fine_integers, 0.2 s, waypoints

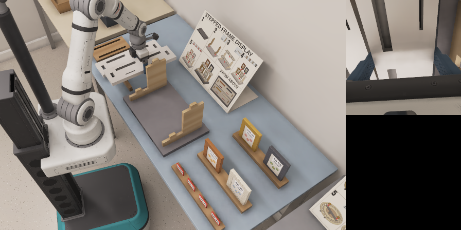R 372 313 93, 0 0 -100, 26 -97 0, 96. Base. Camera 205 -872 1252, 16 58 -80, 96 -27 0
37215,31341,9296,31128,4110,-38,9587,0,0,0

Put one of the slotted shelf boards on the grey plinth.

37041,30868,14667,31242,3173,-32,7999,0,0,1
